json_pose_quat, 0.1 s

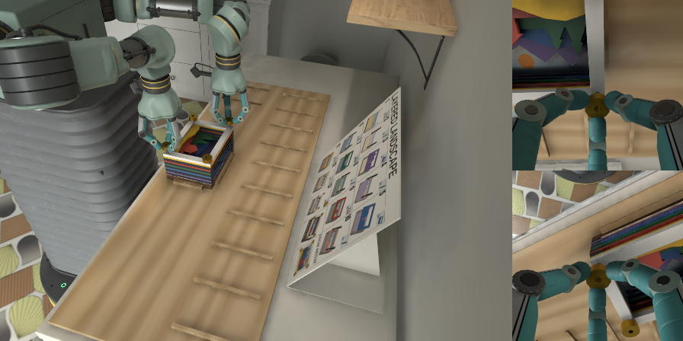R 376 -97 945, 0 0 -100, 82 57 0, 18, tips 0 -17 146, 15 9 146, -15 8 146. L 483 57 945, 0 0 -100, -46 89 0, 19, tips 0 17 146, 16 -9 146, -16 -9 146. Base. Camera 770 -735 1499, -19 73 -66, 96 28 3
{"right": {"position": [0.376, -0.097, 0.945], "rotation": [0.000, 0.464, 0.886, -0.001], "gripper": 0.018, "thumb": [0.000, -0.017, 0.146], "index": [0.015, 0.009, 0.146], "middle": [-0.015, 0.008, 0.146]}, "left": {"position": [0.483, 0.057, 0.945], "rotation": [0.000, 0.236, -0.972, 0.000], "gripper": 0.019, "thumb": [0.000, 0.017, 0.146], "index": [0.016, -0.009, 0.146], "middle": [-0.016, -0.009, 0.146]}, "base": [0.000, 0.000, 0.000]}

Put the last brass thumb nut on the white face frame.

{"right": {"position": [0.375, -0.097, 0.943], "gripper": 0.004, "thumb": [0.000, -0.005, 0.141], "index": [0.001, 0.002, 0.139], "middle": [-0.001, 0.000, 0.139]}, "left": {"position": [0.484, 0.057, 0.944], "gripper": 0.004, "thumb": [0.000, 0.008, 0.143], "index": [0.006, -0.003, 0.142], "middle": [-0.007, -0.003, 0.142]}}
